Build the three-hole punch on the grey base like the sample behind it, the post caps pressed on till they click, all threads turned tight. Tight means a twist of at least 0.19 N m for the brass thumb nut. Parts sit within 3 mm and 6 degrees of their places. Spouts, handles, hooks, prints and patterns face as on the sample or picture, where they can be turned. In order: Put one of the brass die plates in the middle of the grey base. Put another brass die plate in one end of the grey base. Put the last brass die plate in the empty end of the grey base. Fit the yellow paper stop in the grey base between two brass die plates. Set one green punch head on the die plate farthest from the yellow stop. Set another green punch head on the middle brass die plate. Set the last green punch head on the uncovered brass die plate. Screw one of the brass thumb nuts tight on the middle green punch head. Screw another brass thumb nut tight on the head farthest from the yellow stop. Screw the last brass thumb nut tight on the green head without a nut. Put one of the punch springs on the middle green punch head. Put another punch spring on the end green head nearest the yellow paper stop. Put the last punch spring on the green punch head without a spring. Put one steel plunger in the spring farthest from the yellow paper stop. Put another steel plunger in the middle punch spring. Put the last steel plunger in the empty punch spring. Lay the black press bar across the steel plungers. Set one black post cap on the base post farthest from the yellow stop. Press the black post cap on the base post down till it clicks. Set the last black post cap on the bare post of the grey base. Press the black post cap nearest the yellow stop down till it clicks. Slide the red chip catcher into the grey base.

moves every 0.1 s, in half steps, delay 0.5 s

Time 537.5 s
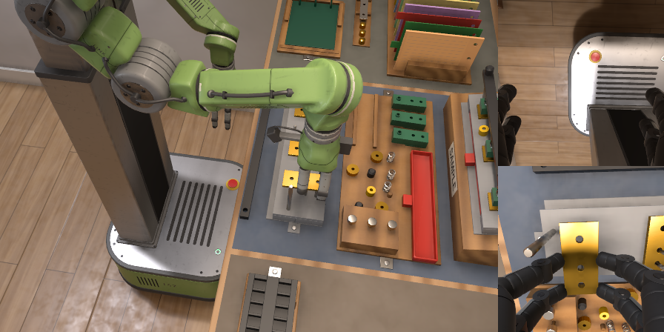C556 R529697376500600500518501598029t518477645i518523645m482523645r482478645e457649398 L482772490500600500483500401126t518574647i518426647m482426647r482574647e436654517

R498510500
R498510500
R500510500
R500510500
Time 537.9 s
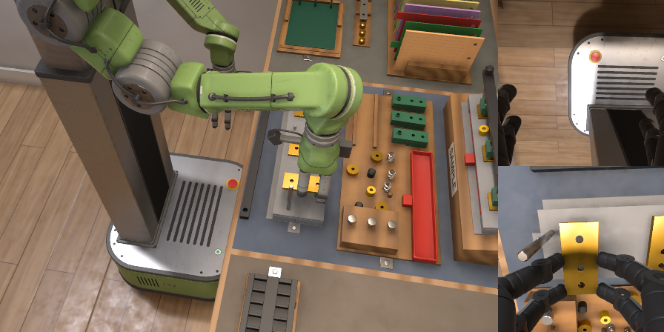C556 R529699376500600500518501598029t518477645i518523645m482523645r482478645e457650398 L482772490500600500483500401126t518574647i518426647m482426647r482574647e436654517

R500510500
R500510500
R498510500
R498510500
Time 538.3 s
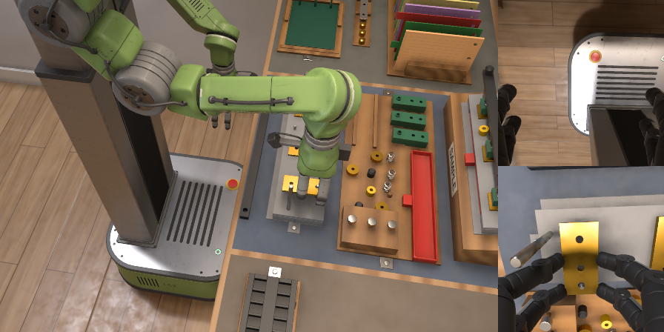C556 R529701376500600499518501598029t518477645i518523645m482523645r482478645e457651398 L482772490500600500483500401126t518574647i518426647m482426647r482574647e436654517

R498510500
R500510500
R500510500
R498510500
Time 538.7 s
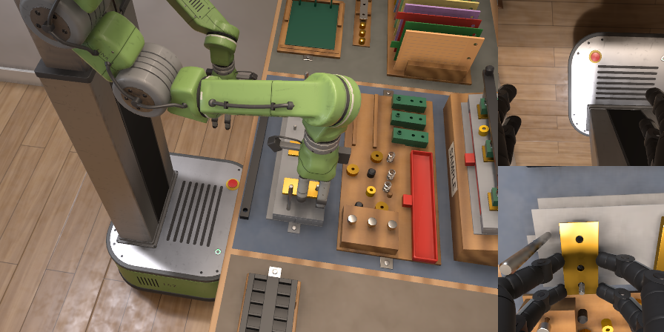C556 R529704376500600500518501598029t518477645i518523645m482523645r482478645e457652398 L482772490500600500483500401126t518574647i518426647m482426647r482574647e436654517

R498508500
hold
hold
hold
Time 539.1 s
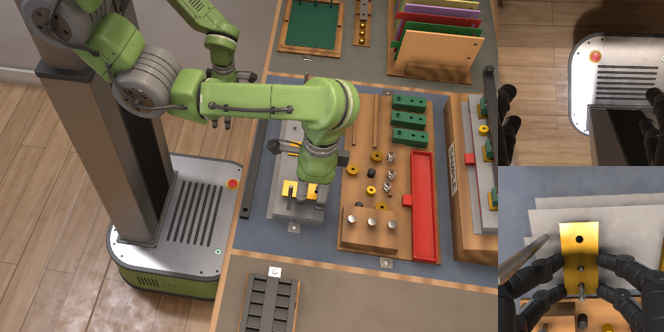C556 R529706376500600500518500598029t518477645i518523645m482523645r482478645e456652398 L482772490500600500483500401126t518574647i518426647m482426647r482574647e436654517

hold
Rt500520493i500471487m500470487r500528488
Rt500507498i500489497m500489497r500510497
Rt500499500i500500501m500500501r500500501
Rt500499500i500501500m500501500r500499500
Rt500499500i500502500m500502500r500499500
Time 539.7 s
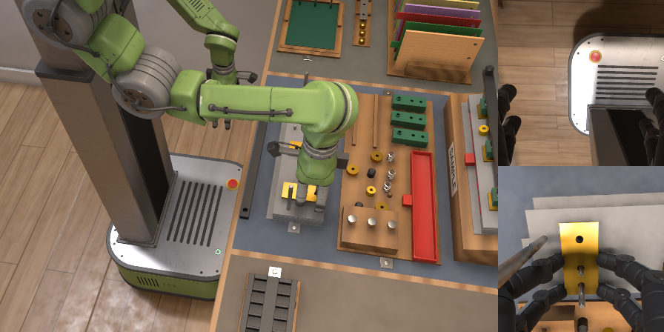C556 R529707376500600500518500598029t518477645i518523645m482523645r482478645e456653399 L482772490500600500483500401126t518574647i518426647m482426647r482574647e436654517

Rt500499499i500502499m500502499r500499499
Rm500502500
Ri500502500r500499500
R500498500t500500501i500500501m500500501r500500501
R500486500t500502501i500498501m500497501r500502501
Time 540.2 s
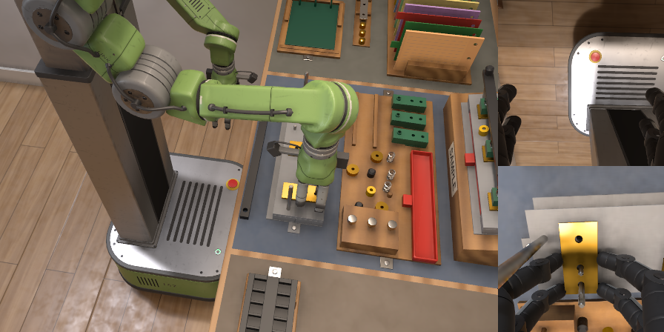C556 R529707376500600500518500598034t518475646i518524646m482525646r482475646e456653399 L482772490500600500483500401126t518574647i518426647m482426647r482574647e436654517

R502470500500502498500i500497501r500503501
R512452501499506494500t500503501i500496501m500496501r500504501
R524446502499514490500t500501500i500499500m500500501r500500501
R549456504494530482500t500507498i500490497m500490497r500510497
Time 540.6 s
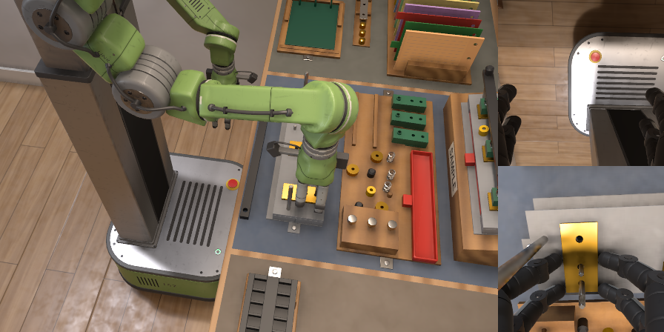C556 R529707376500600500518500598036t518474645i518526645m482526645r482474645e456653399 L482772490500600500483500401126t518574647i518426647m482426647r482574647e436654517

R573476504490544477500t500502500i500498500m500498500r500501500
R591500504487554471500t500505499i500492498m500491497r500509497
R597516506483558467500t500510497i500485495m500485495r500515495
R591524508481554472500t500499501i500503501m500503501r500497501
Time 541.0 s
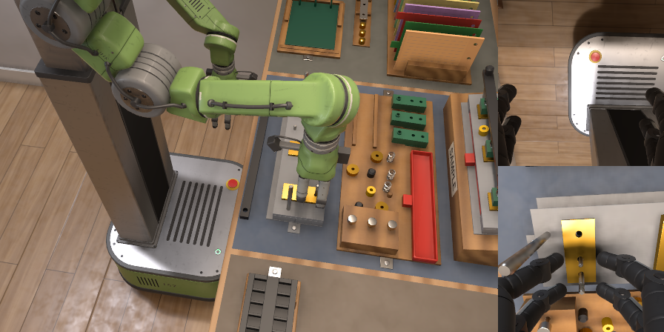C556 R531700377503600499521500598031t518476646i518523647m482523647r482477647e457651398 L482772490500600500483500401126t518574647i518426647m482426647r482574647e436654517

R579526507482546475500
R557522505486532481500
R537516505491522487500
R516512503
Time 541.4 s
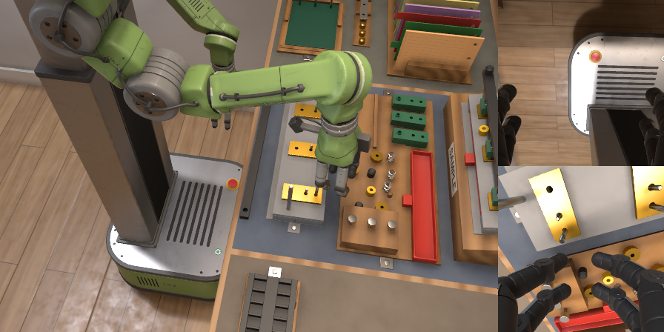C556 R547697377518598489551501586021t518481645i518517645m482517645r482483645e463656398 L482772490500600500483500401126t518574647i518426647m482426647r482574647e436654517

R504510500498504498500
hold
hold
hold
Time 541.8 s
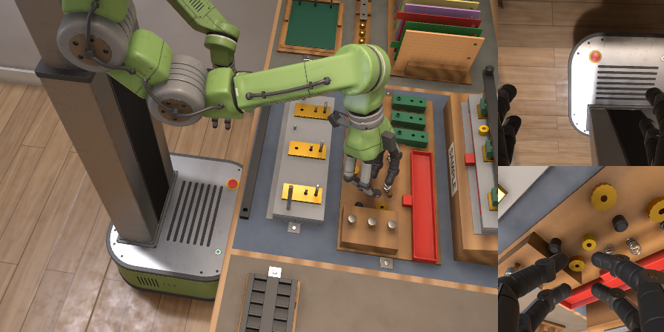C556 R562701378526592471574500567025t518479646i518521646m482520647r482479646e470658399 L482772490500600500483500401126t518574647i518426647m482426647r482574647e436654517

R498514498
R498528498
R498530498
R498524500
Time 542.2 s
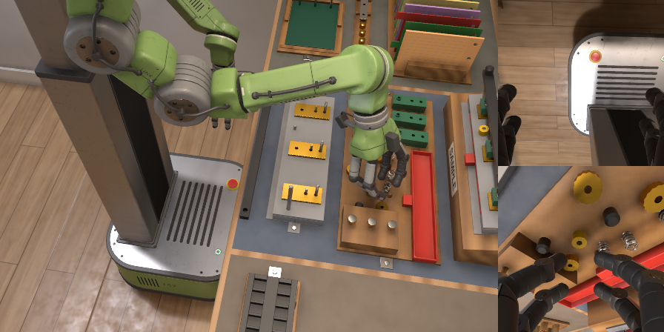C556 R563703378526591469576500565026t518479647i518521647m482521647r482479647e471658399 L482772490500600500483500401126t518574647i518426647m482426647r482574647e436654517

R500518500
R500516500
R500510500
hold
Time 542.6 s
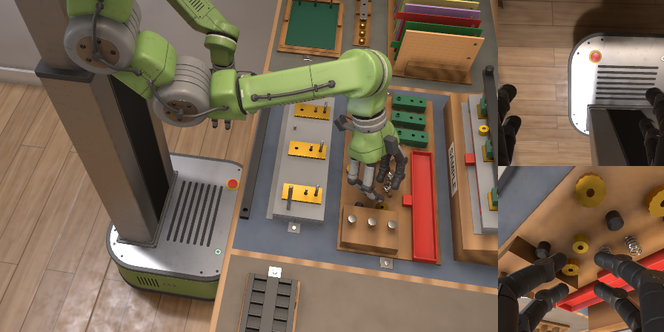C556 R563706378526591469576500565026t518479647i518521647m482521647r482479647e470659399 L482772490500600500483500401126t518574647i518426647m482426647r482574647e436654517

hold
Rt500505500i500495500m500495500r500505500
hold
Rt500505500m500495500r500505500
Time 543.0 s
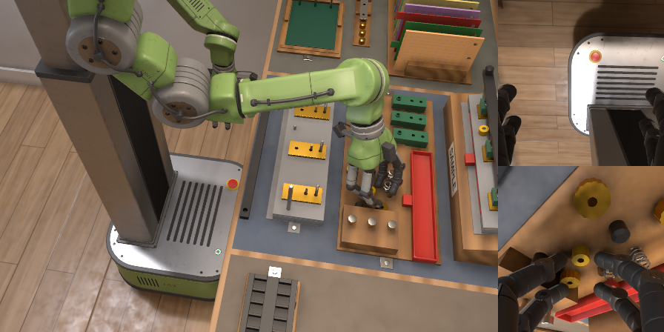C556 R563710378526591469576500565026t518479647i518521646m482521647r482479647e470660399 L482772490500600500483500401126t518574647i518426647m482426647r482574647e436654517

Rt500505500i500495500m500494500r500505500
Rt500505500i500495500m500495500r500505500
Rt500505500m500495500r500505500
Rt500500499i500500499m500494500r500505500
Rm500494500r500505500
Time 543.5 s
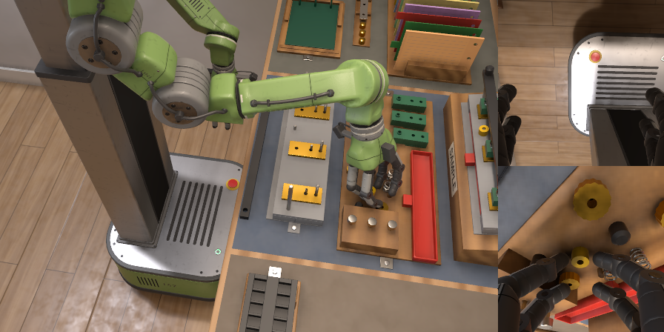C556 R563710378527591469576500565019t518483647i518518646m482518647r482482647e470660399 L482772490500600500483500401126t518574647i518426647m482426647r482574647e436654517

Rm500494500r500505500
Rm500494500r500505500
Rm500498499r500501499
Rt500506498i500492497m500491495r500508496
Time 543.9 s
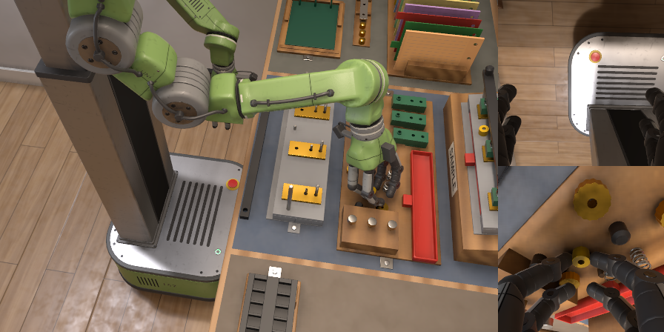C556 R563710378527591469576500565015t518485647i518516647m482512647r482487647e470660399 L482772490500600500483500401126t518574647i518426647m482426647r482574647e436654517

Rt500511496i500483494m500483491r500517491
Rt500515494i500478491m500479488r500522488
R498494500t500512495i500483493m500483491r500518491
R498482500t500510496i500486495m500485493r500515493
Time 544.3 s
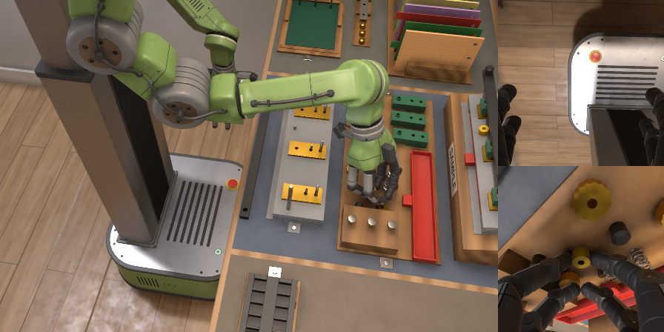C556 R563710378526591469576500565016t518485646i518517646m482506647r482492647e470660399 L482772490500600500483500401126t518574647i518426647m482426647r482574647e436654517

R494462505t500505498i500494498m500492496r500508496
R487446513
R470440529i500493497
R454442548t500507498i500490496m500489495r500511495
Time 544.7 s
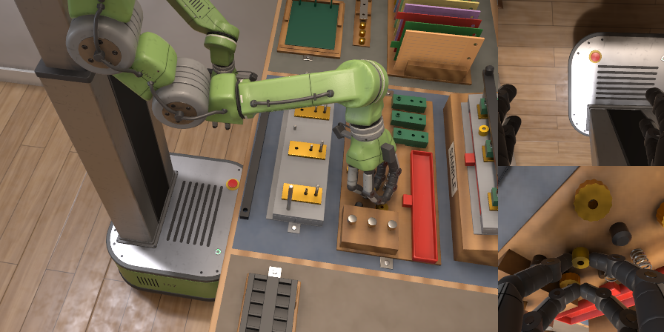C556 R563711378526591469576500565011t518486646i518514645m482504646r482494646e470660399 L482772490500600500483500401126t518574647i518426647m482426647r482574647e436654517

R439452562t500508497i500487495m500487494r500513494
R434464568t500510496i500485494m500485492r500515492
R432476570t500511495i500483493m500483491r500518491
R430486572t500513494i500481491m500481489r500520489
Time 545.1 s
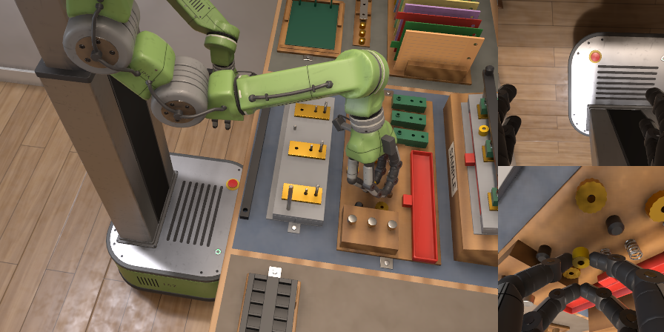C556 R561702380527591469576500565013t518486646i518515646m482505646r482493646e468659399 L482772490500600500483500401126t518574647i518426647m482426647r482574647e436654517

R428496573t500514494i500480491m500480489
R430504572i500479491r500521489
R434516568
R441528561
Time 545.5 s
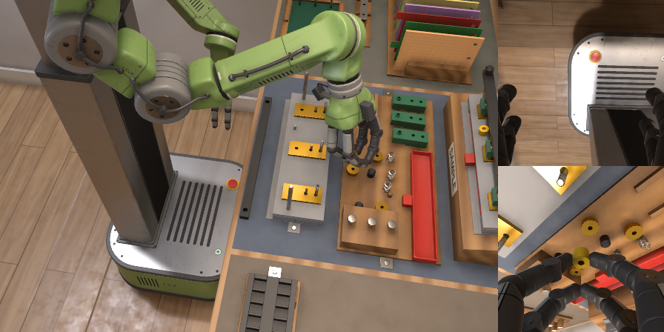C556 R549693392527591469576499565012t518487646i518515646m482504646r482494645e458657400 L482772490500600500483500401126t518574647i518426647m482426647r482574647e436654517

R456534546
R474534526
R487528511
R496518504t500509496i500486494m500486493r500514493
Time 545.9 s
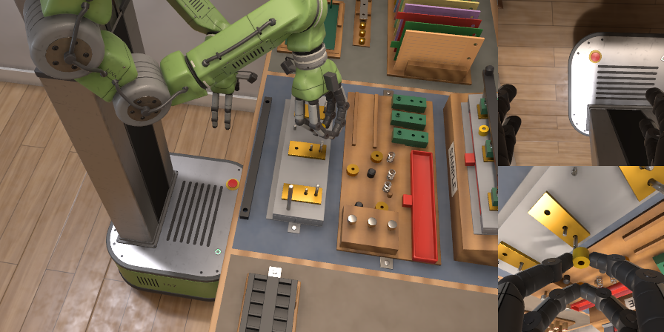C556 R534692407527591469576499565011t518487646i518514645m482504645r482494645e449657396 L482772490500600500483500401126t518574647i518426647m482426647r482574647e436654517

R500510500t500505498i500492497m500491496r500509496
hold
R500502500500498500500m500491496
Rr500509496
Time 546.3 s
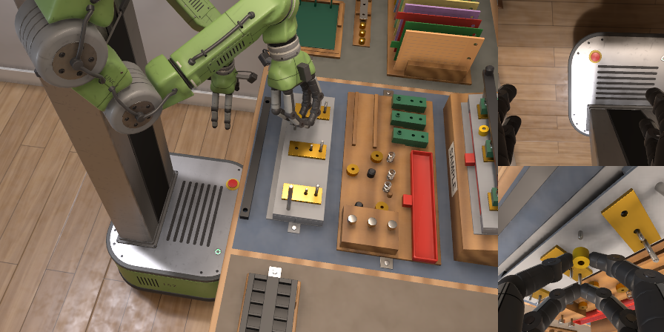C556 R526699415527591469576500565011t518487646i518514646m482504645r482494645e447658394 L482772490500600500483500401126t518574647i518426647m482426647r482574647e436654517

hold
hold
R500500500
R500504500
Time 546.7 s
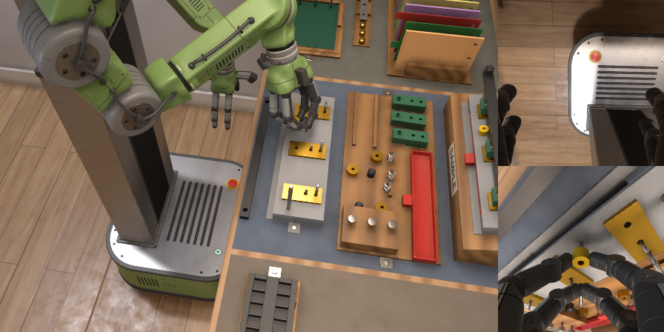C556 R526701416527591469576500565012t518486646i518515646m482505646r482493646e446658393 L482772490500600500483500401126t518574647i518426647m482426647r482574647e436654517

R500508500
R500510500
R500510500
R500510500
R500508500
R500508500
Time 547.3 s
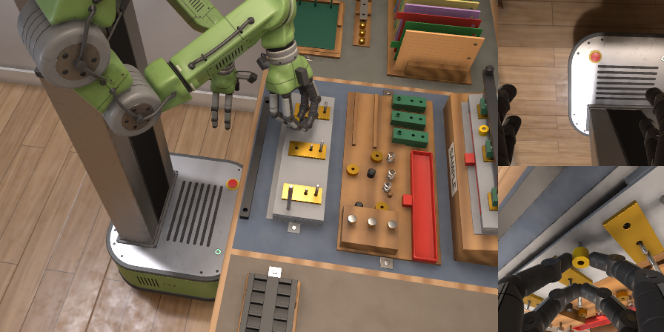C556 R526701416527591469576500565012t518486646i518515646m482505646r482493646e446659393 L482772490500600500483500401126t518574647i518426647m482426647r482574647e436654517

R498510500
R498508500
Rt500507498i500491497m500490496r500510496
Rt501509497i500488496m500488494r500513494
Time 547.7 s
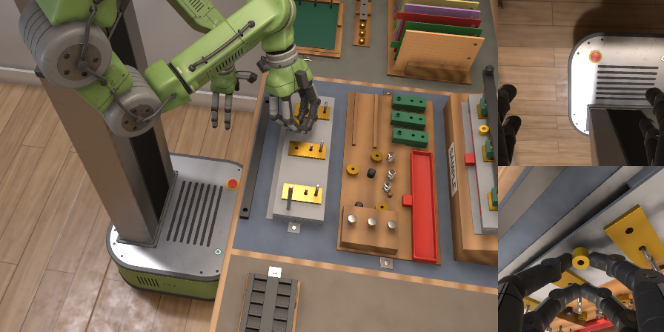C556 R526703416527591469576500565012t518486646i518515646m482505646r482493646e446659393 L482772490500600500483500401126t518574647i518426647m482426647r482574647e436654517

Rt501510496i500486495m500485493r500515493
Rt501512495i500484493m500483491r500517491
Rt500506498i500492497m500491496r500509496
Rt499500500i500501500m500501500r500499500
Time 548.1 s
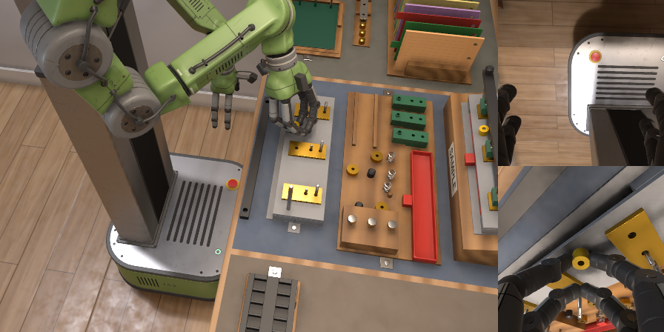C556 R526705416527591469576500565012t518486646i518515646m482505646r482493646e446659393 L482772490500600500483500401126t518574647i518426647m482426647r482574647e436654517

Rt499499500
Rt500498500i500502500m500502500r500498500
R500500500t500498500i500502500m500502500r500498500
Rt500497500i500503500m500503500r500497500
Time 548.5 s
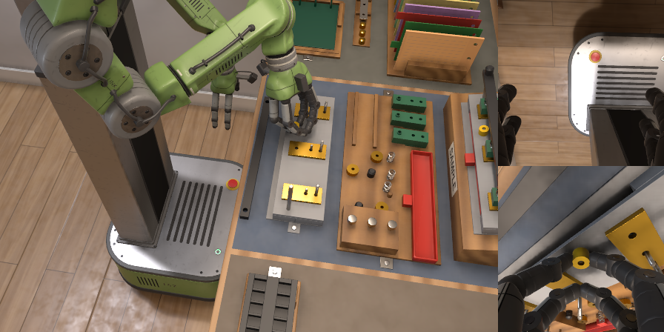C556 R526705416527591469576500565012t519487646i518514646m482504646r482494646e446659393 L482772490500600500483500401126t518574647i518426647m482426647r482574647e436654517

Rt500491500i500508500m500512500r500488500
Rm500513500
Rt501494500
Rt501499500m500507500
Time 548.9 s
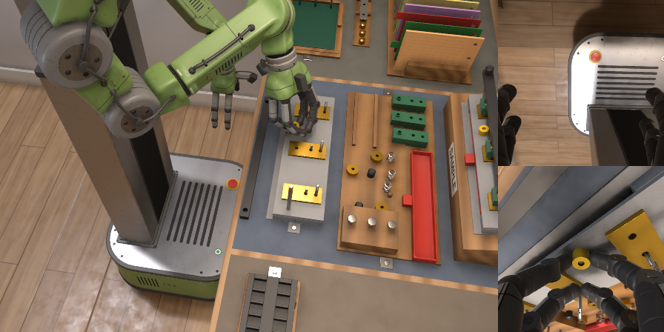C556 R526705416527591469576500565016t518485646i518516646m482507646r482491646e446659393 L482772490500600500483500401126t518574647i518426647m482426647r482574647e436654517

R500492500t500495500i500507500m500509500r500492500
R500478500t500488500i500512500m500513500r500488500
R510462501502492500500t500483500i500517500m500516500r500483500
R525450508504476504500t500482500i500519500m500518500r500482500
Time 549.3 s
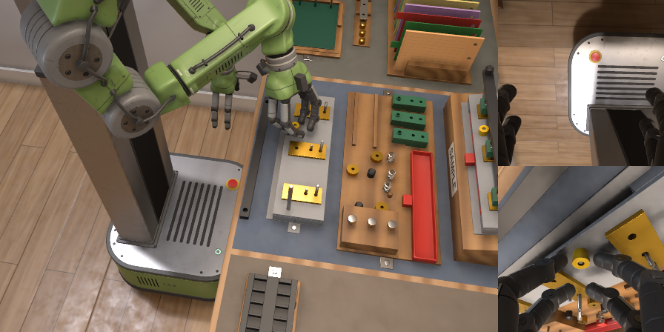C556 R526705416527591469576500565030t518477646i518523646m482517646r482482646e446659393 L482772490500600500483500401126t518574647i518426647m482426647r482574647e436654517

R544452516505456508500t500483500i500519500m500519500r500481500
R562462525507436509500t500489500r500486500
R579476527507422511500t500495500i500506500m500509500r500491500
R585486529505416514500i500500501
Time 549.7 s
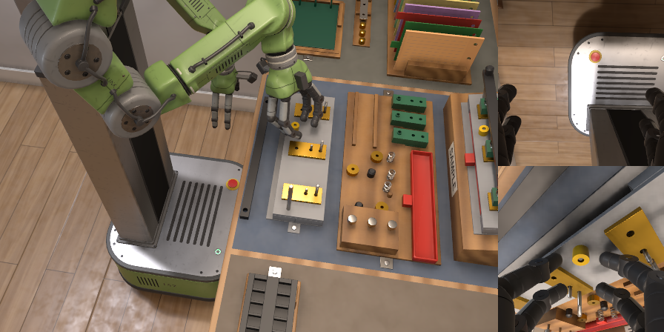C556 R526702416527591469575500566047t518469647i518531646m482528646r482472646e446659393 L482772490500600500483500401126t518574647i518426647m482426647r482574647e436654517

R585494531503416516500i500499500
R585498533501416516500
R585502533499414514500i500499500
R585506533499414514500
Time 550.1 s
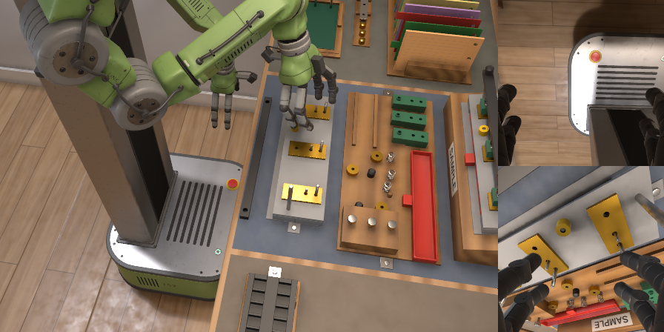C556 R536693420530594484548500588085t518450647i518551646m482547646r482453646e454657398 L482772490500600500483500401126t518574647i518426647m482426647r482574647e436654517

R585512533495416514500
R585514533493416513500
R585516533491416511500
R583520535489416509500
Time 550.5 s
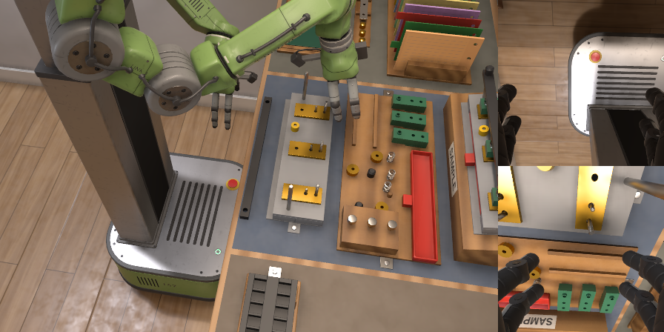C556 R554692428523597502489501599084t518450647i518550647m482550647r482450646e472654404 L482772490500600500483500401126t518574647i518426647m482426647r482574647e436654517

R577524533489420507500
R569526532488428505500e590428536 Le500502500
R554526523490442501500
R534524517494460499500
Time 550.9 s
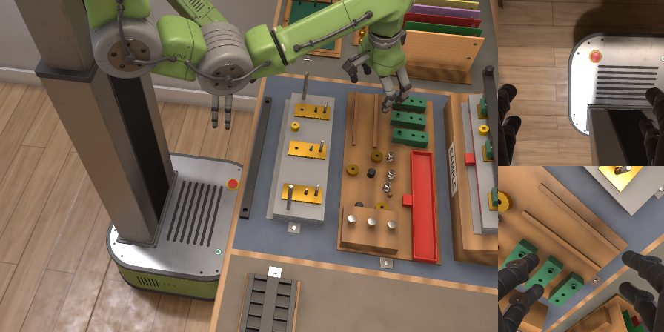C556 R572695435509599508434500575084t518450647i518550647m482550647r482450646e496645410 L482772490500600500483500401126t518574647i518426647m482426647r482574647e436654517

R517522509496478498500
R504516504
R498510500500498498500
hold
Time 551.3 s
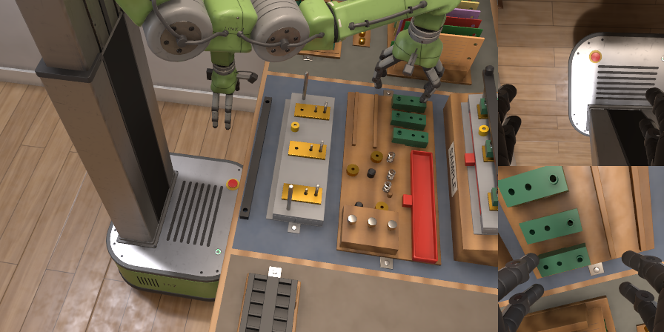C556 R587700441499600502405499531084t518450647i518550647m482550647r482450646e515630418 L482772490500600500483500401126t518574647i518426647m482426647r482574647e436654518

R498500498
hold
hold
R498510498
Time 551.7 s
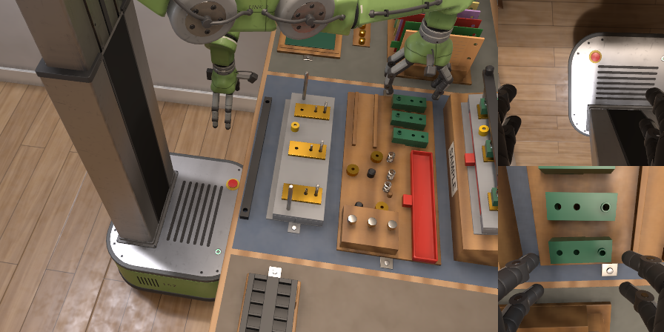C556 R591704443499600500401499517084t518450647i518550647m482550647r482450646e519628420 L482772490500600500483500401126t518574647i518426647m482426647r482574647e436654518

R498520498
R498522498
R500516498
R498514498
R498514498
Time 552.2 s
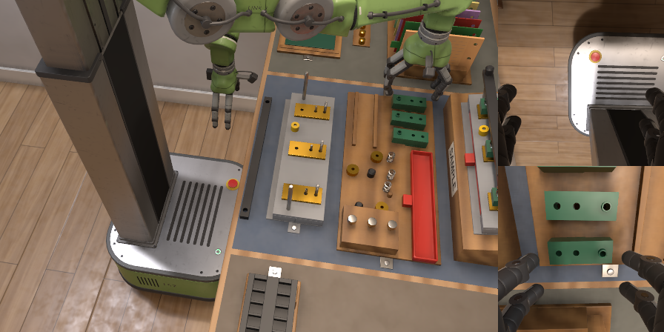C556 R591705443500600500401500517084t518450647i518550647m482550647r482450646e519629420 L482772490500600500483500401126t518574647i518426647m482426647r482574647e436654518

hold
hold
hold
hold
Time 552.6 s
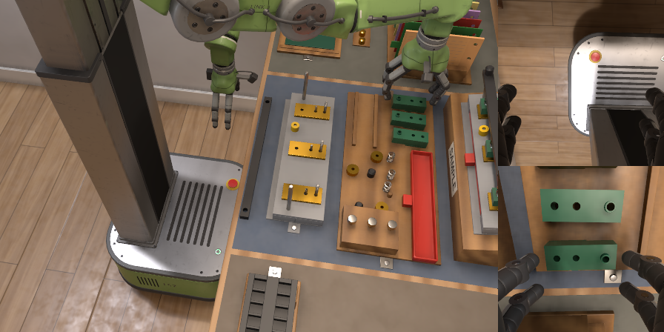C556 R591709443500600500401500517084t518450647i518550647m482550647r482450646e520629420 L482772490500600500483500401126t518574647i518426647m482426647r482574647e436654518

Rt500506500i500495500m500494500r500506500
Rt500511500i500489500m500489500r500512500
Rt500511500i500488500m500488500r500513500
Rt500508500i500488500m500488500r500512500
